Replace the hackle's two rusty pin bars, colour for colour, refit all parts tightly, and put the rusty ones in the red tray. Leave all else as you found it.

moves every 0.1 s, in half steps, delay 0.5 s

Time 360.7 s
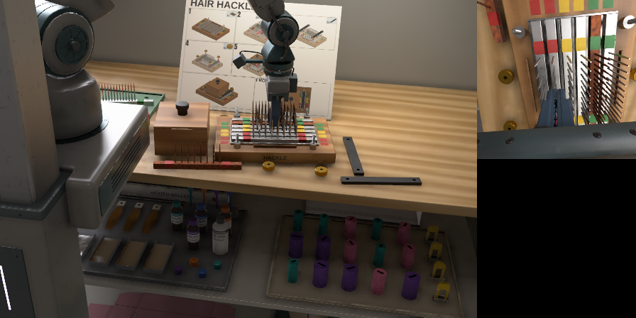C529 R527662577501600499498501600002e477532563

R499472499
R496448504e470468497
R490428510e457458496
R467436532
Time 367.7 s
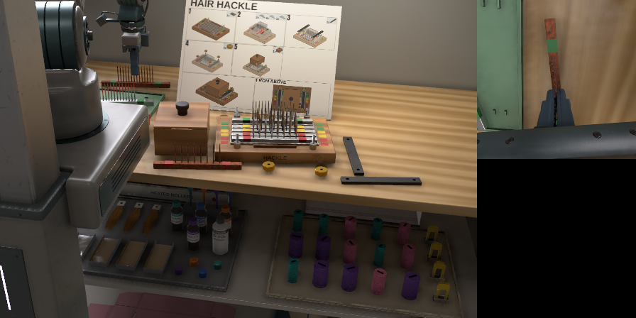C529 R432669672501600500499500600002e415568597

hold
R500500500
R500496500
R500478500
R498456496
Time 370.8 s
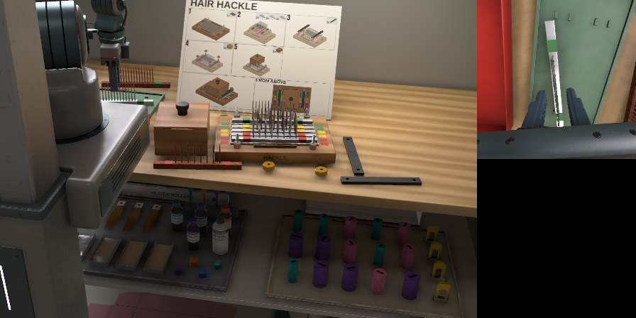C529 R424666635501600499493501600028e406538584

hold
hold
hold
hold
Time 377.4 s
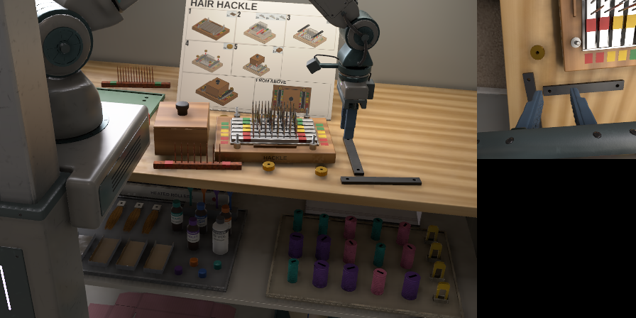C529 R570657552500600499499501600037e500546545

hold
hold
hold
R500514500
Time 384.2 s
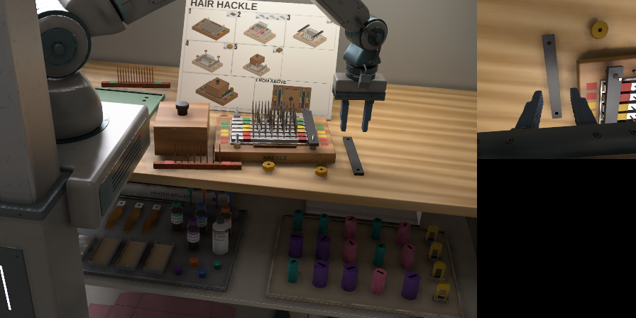C529 R573661568500600499400500499038e506552540

R500532497
R498552496
R500562494
R498560496
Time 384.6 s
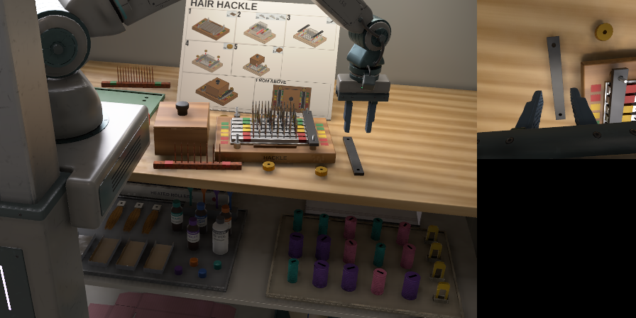C529 R573661568501600499400501499038e506553540

R499550499
R499534499
R500520500
R500508500
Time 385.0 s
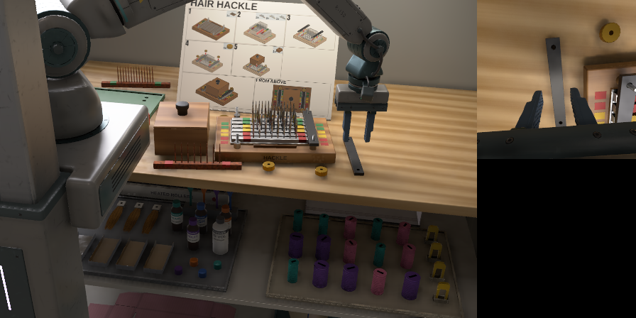C529 R573668567501600499400500499038e507556541

R500502500
R500500500500500500462
hold
hold
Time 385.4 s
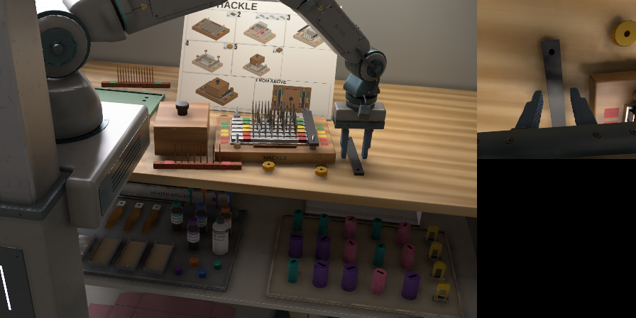C529 R573678567501600499400501499038e509564541

hold
hold
hold
R500478500
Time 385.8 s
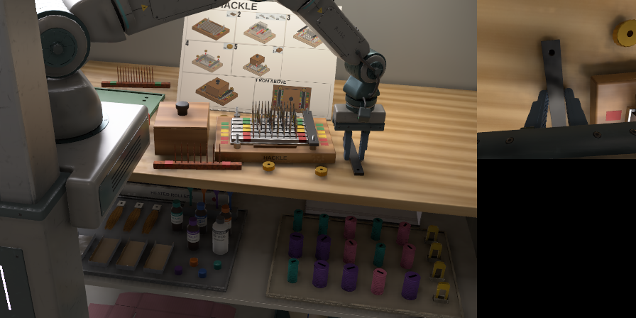C529 R573678567501600499400501499021e509565541

R500452500
R500418500
R496396499
R484390502
R465404508
R428442518
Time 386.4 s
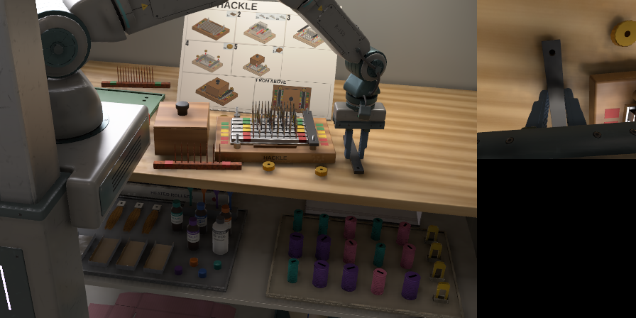C529 R573676567501600499400501499021e509564541

R395476525
R375496528
R371498530
R371500527
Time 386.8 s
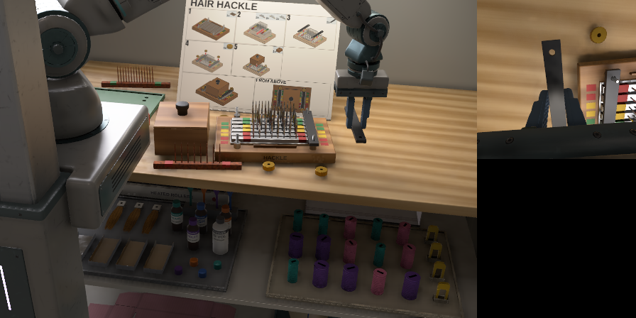C529 R570653568501600499400501499021e503545539

R371500527
R371500527
R372502528
R383512525
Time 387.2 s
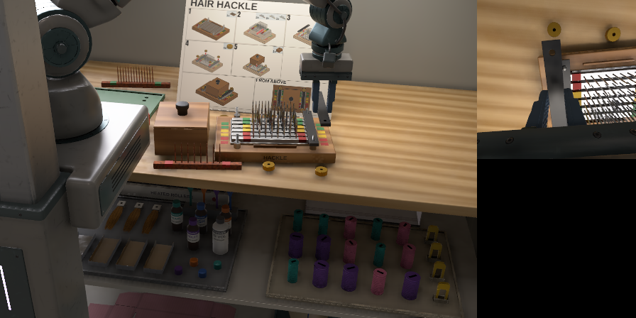C529 R546650573501600499400501499021e491529543

R400524522
R438536513
R473542505
R494530500
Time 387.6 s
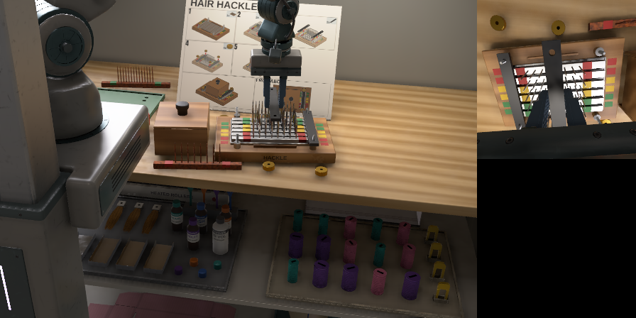C529 R522650578501600500400501499021e481522547

hold
hold
hold
R501506499
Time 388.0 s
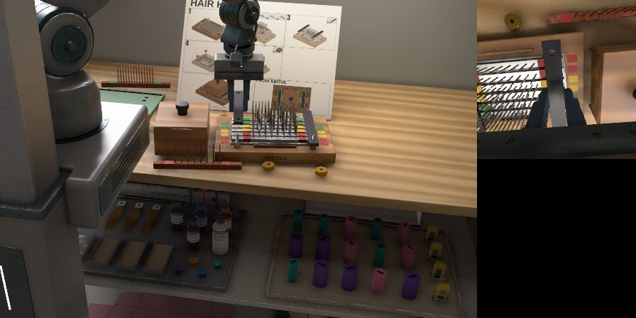C529 R505656582501600499400501499021e473519553

R501514499500498500500
R501518499
R501520499
R500524500
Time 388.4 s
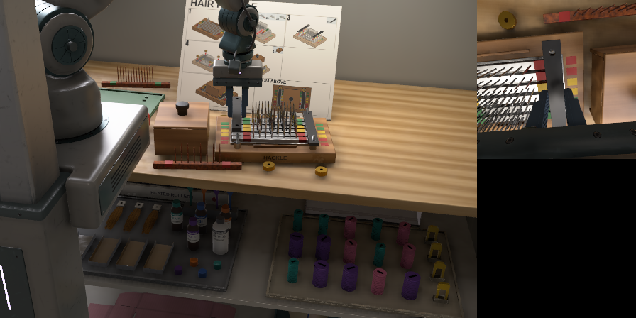C529 R505659582501600500400501499021e474522554

R500528500
R500524500
R500518500
R500508500
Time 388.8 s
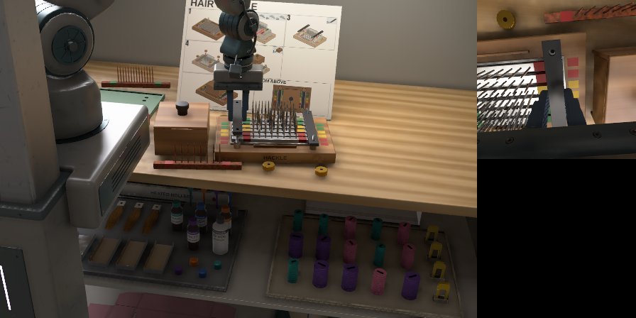C529 R505661581501600500400501498021e475524555

hold
hold
R500500500500500500510
hold
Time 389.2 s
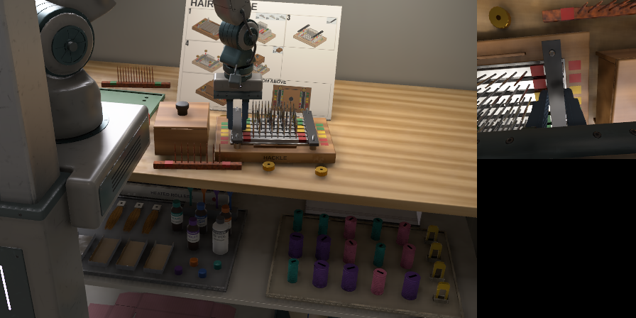C529 R505667581501600500400501498021e478527557

hold
hold
R500490500
R500472500500502500500
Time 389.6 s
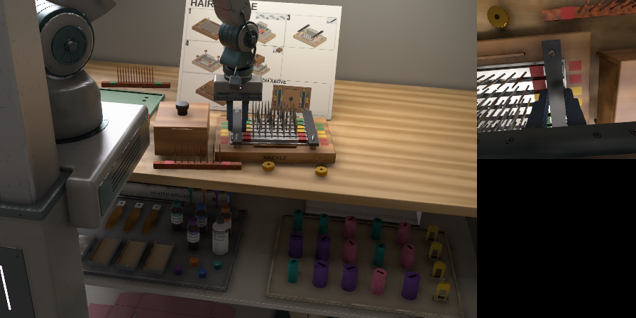C529 R505667581501600500400501498031e478528558

R500448500500504500500e470464488
R499422504500506500500e457448479
R492428526500508500513
R486458558500508500500
R479488593499508501500
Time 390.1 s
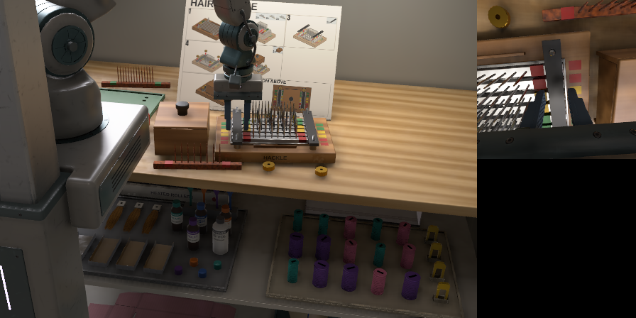C529 R505665581501600499400501499031e477526557

R474500613499508501500
R473502614500510500500
R475502606500510500500
R481524581500508500500
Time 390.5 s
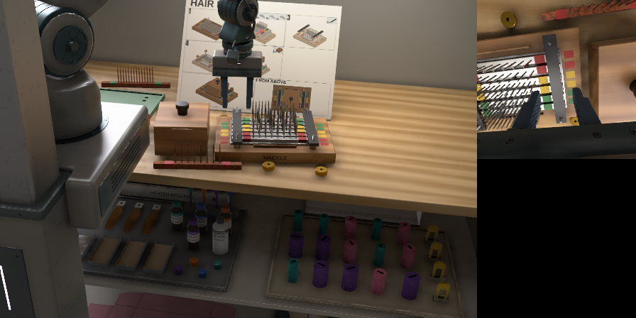C529 R503652587501600500400501504044e469519556

R492558544501508499500
R498576514501508499500
R500564503500506500500
R500540500
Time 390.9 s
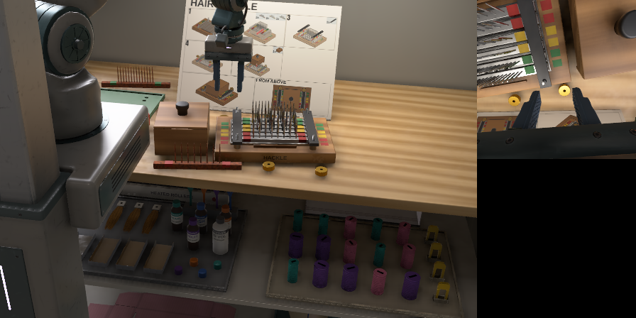C529 R498652610500600499401500511044e462526567

hold
R501504499
hold
hold
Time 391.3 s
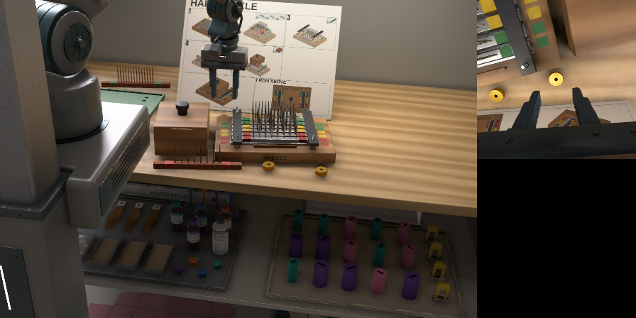C529 R497665616501600499401501516044e463536575

R498514496
R498530493
R500546494
R500548497
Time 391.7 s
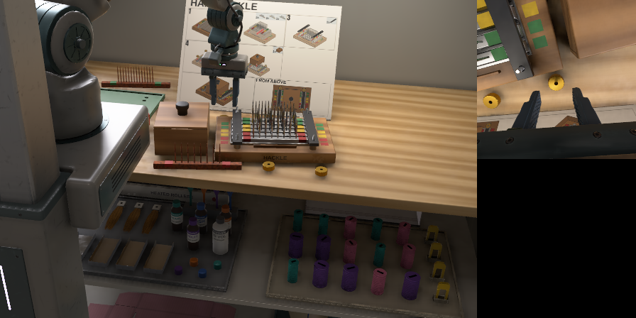C529 R497667616501600499401501516044e464538576

R499538499
R500522500
hold
R500502500
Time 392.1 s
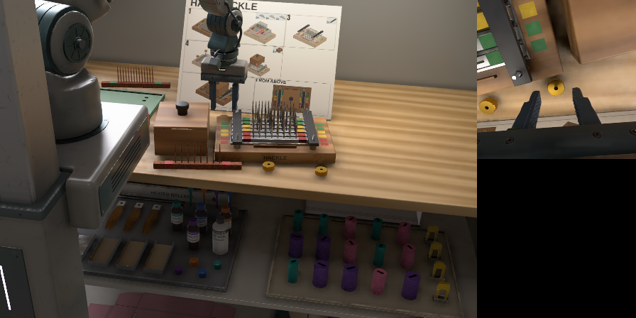C529 R497673615501600499401501516044e465541577

R500500500501502501460
R500500500500502500460
R500500500500500500474
hold
